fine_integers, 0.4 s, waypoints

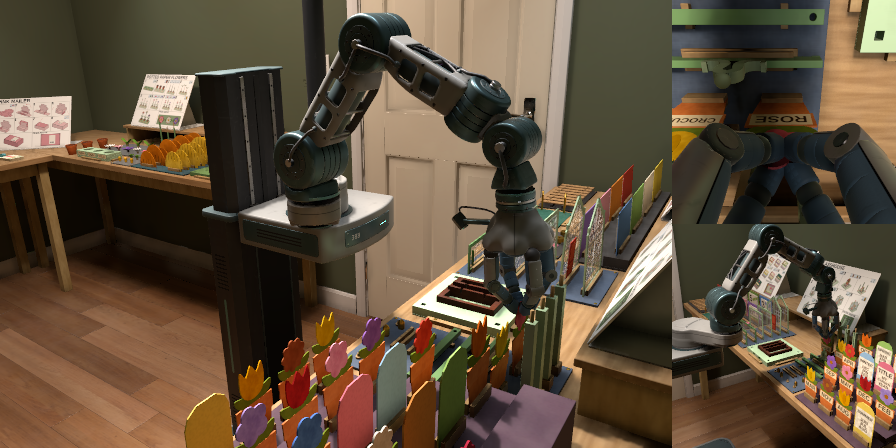R 597 -150 122, 12 0 -99, 70 71 8, 3, tips 0 -11 157, 11 0 157, 0 11 158, -12 0 157. Base. Camera 868 -980 552, -58 75 -32, 80 60 -4
59689,-14963,12224,11462,28046,704,305,0,-1063,15695,1087,0,15721,0,1143,15761,-1185,0,15672,0,0,0

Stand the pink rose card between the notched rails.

58802,-14052,18049,11487,28113,696,0,0,107,15029,-695,0,14639,0,-747,14666,464,0,14686,2,0,-1
